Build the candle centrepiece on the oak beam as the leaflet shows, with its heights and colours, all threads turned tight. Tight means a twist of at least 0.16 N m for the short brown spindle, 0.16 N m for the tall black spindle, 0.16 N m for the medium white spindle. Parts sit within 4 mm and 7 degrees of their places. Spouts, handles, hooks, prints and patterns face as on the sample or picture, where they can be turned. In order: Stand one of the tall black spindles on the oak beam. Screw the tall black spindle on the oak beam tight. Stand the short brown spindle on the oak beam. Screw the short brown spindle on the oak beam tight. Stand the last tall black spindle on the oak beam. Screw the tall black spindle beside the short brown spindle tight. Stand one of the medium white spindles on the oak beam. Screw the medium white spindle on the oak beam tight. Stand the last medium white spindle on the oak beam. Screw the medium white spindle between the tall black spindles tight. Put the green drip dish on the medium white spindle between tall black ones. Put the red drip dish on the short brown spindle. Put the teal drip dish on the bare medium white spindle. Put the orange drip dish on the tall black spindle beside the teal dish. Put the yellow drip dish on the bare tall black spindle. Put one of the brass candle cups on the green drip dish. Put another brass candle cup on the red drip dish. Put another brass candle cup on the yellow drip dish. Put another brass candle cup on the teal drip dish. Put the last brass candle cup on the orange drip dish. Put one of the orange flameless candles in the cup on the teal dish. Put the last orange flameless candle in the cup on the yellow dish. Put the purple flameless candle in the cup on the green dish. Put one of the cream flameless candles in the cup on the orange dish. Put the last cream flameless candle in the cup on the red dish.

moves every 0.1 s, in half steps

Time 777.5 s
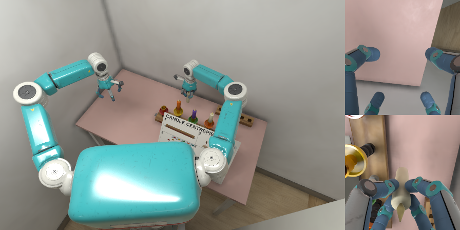C557 R524737445499600500594500533016t500485623i513500623m500514623r484500623e569668388 L420708424500600500545500411077t500545623i545500623m500455623r455500623e368651373

R403460481e444478517
R407460470e447474514
R407464466
R408474468
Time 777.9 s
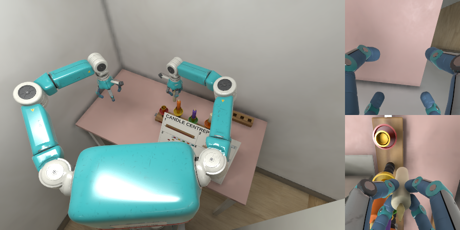C557 R503729439499600500594500533016t500485623i513500623m500514623r484500623e557663391 L420708423500600500545500411077t500545623i545500623m500455623r455500623e368651373

R420494480
R438514492
R466512497500500500500t500514492i483501490m501480488r520501489
R488504498i483501490m501480488r520501489
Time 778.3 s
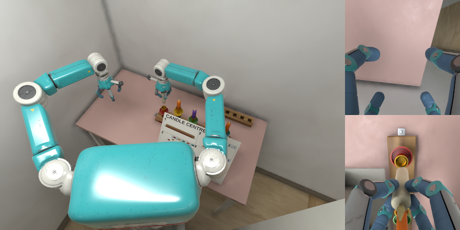C557 R489730437500600500594500533016t500485623i513500623m500514623r484500623e547665393 L420708424500600500545500411077t500545623i545500623m500455623r455500623e368651373

Ri483501490m501480488r520501489
Ri483501491m501480489r520501490
R501498497i483501491m501480489r520501490
R501516497i483501491m501480489r520501490
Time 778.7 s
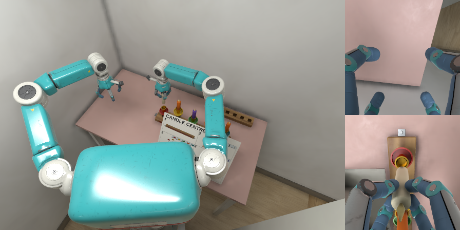C557 R489731437499600500594500533016t500485623i513500623m500514623r484500624e547665393 L420708423500600500545500411077t500545623i545500623m500455623r455500623e368651373

R500538496i483501490m501479488r520501489
R498546496i483501491m501479489r520501489
R499542498i483502491m502479489r520502489e491520504
R499532498i483502491m502479489r520502489
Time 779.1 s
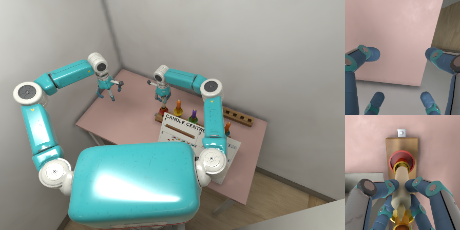C557 R489741437500600500594500533016t500485623i513500623m500514624r484500624e546670394 L420708424500600500545500411077t500545623i545500623m500455623r455500623e368651373

R499520498i483502491m502479488r520502489
R501516497i483502491m502479488r520502489
R501516497i483502491m502479488r520502489
R501516497i483502491m502479488r520502489
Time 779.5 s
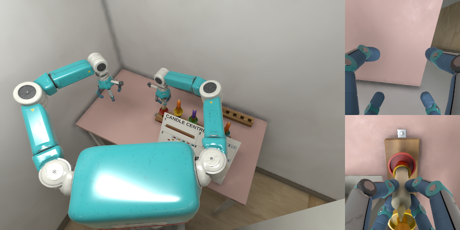C557 R489745437499600500594501533016t500485623i513500623m500514624r484500624e546672394 L420708423500600500545500411077t500545623i545500623m500455623r455500623e368651373

R500516500i483502491m502479488r520502489
R500514500i483502491m502479488r520502489
R499514498i483502491m502479488r520502489
Ri483502491m502479488r520502489
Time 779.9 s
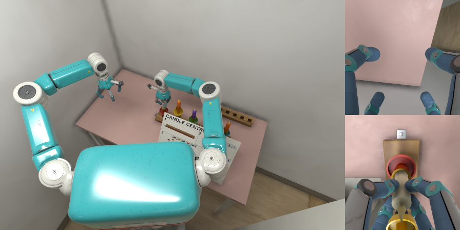C557 R489748437499600500594501533016t500485623i514500623m500514624r484500623e545675394 L420708423500600500545500411077t500545623i545500623m500455623r455500623e368651373

R501504497t500515492i482502490m502478487r521502488
Rt500517490i480502488m502476485r523502486
Rt501519489i478502486m502474483r525502484
R500498500i476502485m502473482r526502484
Ri477502485m502473482r526502484
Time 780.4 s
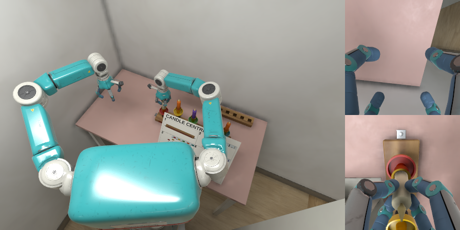C557 R489748437499600500594500533016t500485623i513500623m500514623r484500623e545675394 L420708423500600500545500411077t500545623i545500623m500455623r455500623e368651373

Ri477502485m502473482r526502483
R501498497i477502485m502473482r526502483
Ri477502485m502473482r526502484
Rt501519488i477502485m502473482r526502484
Ri477502486m503473482r526502484
Ri477502486m503473482r526502484
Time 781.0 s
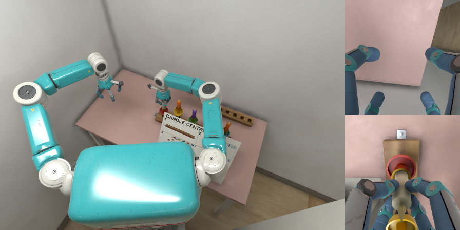C557 R489748437499600500594500533016t500485623i513500623m500514623r484500623e545675394 L420708423500600500545500411077t500545623i545500623m500455623r455500623e368651373

Rt501519489i477502486m503473482r526502484
Rt500510495i488501494m502485492r514501493
R501502497t500500501i499500500m500499500r501500500
R500504496t500499500i501500500m500501500r499500500
Rt500498500i503500500m500503500r498500500
Rt500497499i503500499m500503499r497500499
Rt500492499i509500499m500509499r492500499
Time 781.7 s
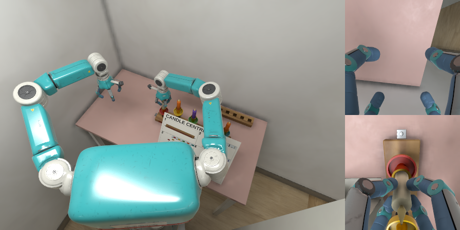C557 R489749437499600500594501533022t500482623i516500623m500517624r482500623e545675394 L420708424500600500545500411077t500545623i545500623m500455623r455500623e368651373

Rt500484500i517500500m500517500r485500500
Rt500478500i523500500m500523500r478500500
Ri519500500
Ri512500500r489500500
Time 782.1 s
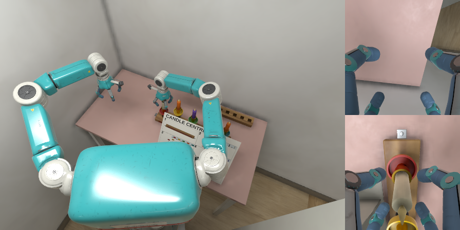C557 R489749437499600500594500533057t500464623i533500623m500534624r466500623e545675394 L420708423500600500545500411077t500545623i545500623m500455623r455500623e368651373

hold
hold
R501480497
R501452497
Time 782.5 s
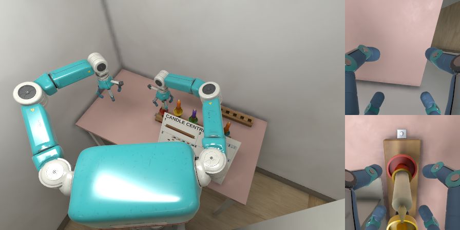C557 R489749437499600500594500533070t500458623i541500623m500541623r459500623e545674394 L420708423500600500545500411077t500545623i545500623m500455623r455500623e368651373

R499426494
R498406481
R495400463
R494408440e524440490
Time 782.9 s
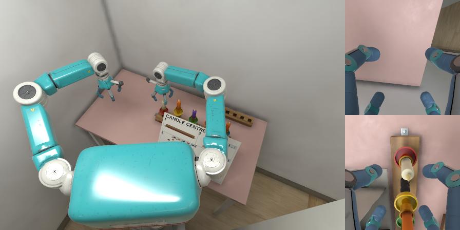C557 R489730433499600501594501533070t500458623i541500623m500542623r459500623e549664393 L420708424500600500545500411077t500545623i545500623m500455623r455500623e368651373

R492416425499500498500e524438485
R492420421e522444484
R490426426e517452484
R493438438
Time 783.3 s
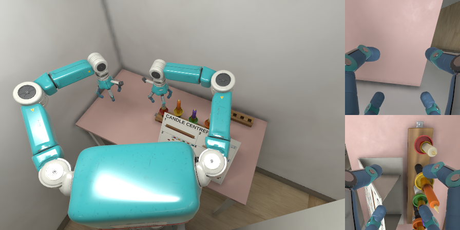C557 R487712417500600501594500533070t500458623i541500623m500542623r459500623e554652389 L420708423500600500545500411077t500545623i545500623m500455623r455500623e368651373

R494458457
R498480481
R500494496
hold
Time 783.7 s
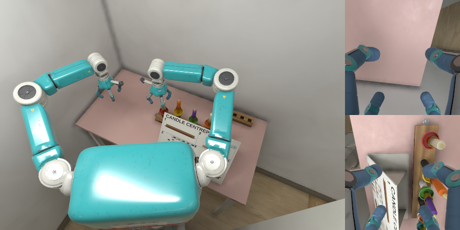C557 R486707412500600500594500533070t500458623i541500623m500542623r459500623e555648388 L420708423500600500545500411077t500545623i545500623m500455623r455500623e368651373

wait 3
R499498498
hold
hold
R500498496
hold
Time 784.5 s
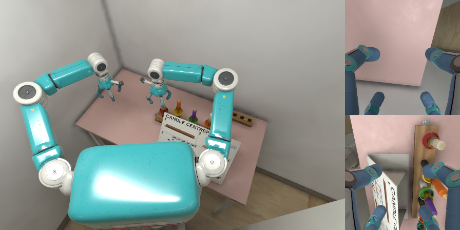C557 R486707412500600500594500533070t500458623i541500623m500542623r459500623e555649388 L420708423500600500545500411077t500545623i545500623m500455623r455500623e368651373

hold
hold
hold
hold
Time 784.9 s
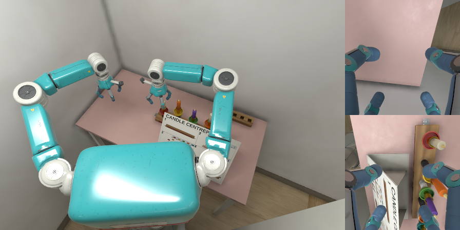C557 R486708412500600500594500533070t500458623i541500623m500542623r459500623e555649388 L420708423500600500545500411077t500545623i545500623m500455623r455500623e368651373

hold
hold
hold
hold
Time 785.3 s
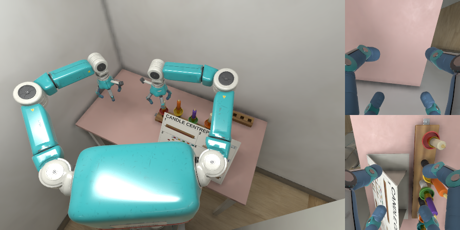C557 R486707412500600500594500533070t500458623i541500623m500542623r459500623e555649388 L420708423500600500545500411077t500545623i545500623m500455623r455500623e368651373

done
